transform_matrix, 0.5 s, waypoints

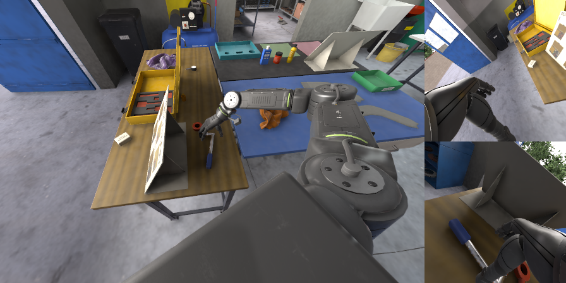R 467 -253 888, -8 3 -100, 34 94 0, 81, tips 12 -6 104, 18 87 105, 4 87 105, -10 86 102, -23 84 88. L 377 413 1222, 0 0 -100, -100 0 0, 81, tips 13 10 103, 18 -89 104, 3 -89 105, -11 -90 102, -24 -88 86. Base. Head -31 54. Camera 115 -38 1414, 50 -31 -81, -52 -85 0
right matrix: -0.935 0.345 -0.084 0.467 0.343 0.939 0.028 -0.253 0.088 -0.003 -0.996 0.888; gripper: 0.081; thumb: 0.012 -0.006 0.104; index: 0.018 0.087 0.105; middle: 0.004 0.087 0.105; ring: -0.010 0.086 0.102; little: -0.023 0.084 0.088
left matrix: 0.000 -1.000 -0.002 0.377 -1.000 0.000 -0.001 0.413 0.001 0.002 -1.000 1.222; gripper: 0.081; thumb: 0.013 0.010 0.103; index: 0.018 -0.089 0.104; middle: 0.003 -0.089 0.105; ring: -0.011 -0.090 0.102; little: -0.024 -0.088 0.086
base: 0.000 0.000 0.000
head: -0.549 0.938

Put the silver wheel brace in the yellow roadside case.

right matrix: -0.862 0.501 -0.079 0.451 0.499 0.866 0.044 -0.237 0.090 -0.002 -0.996 0.859; gripper: 0.035; thumb: 0.012 0.016 0.105; index: 0.017 0.064 0.106; middle: 0.004 0.063 0.106; ring: -0.010 0.064 0.102; little: -0.023 0.065 0.092
left matrix: 0.000 -1.000 -0.002 0.377 -1.000 0.000 -0.003 0.413 0.003 0.002 -1.000 1.222
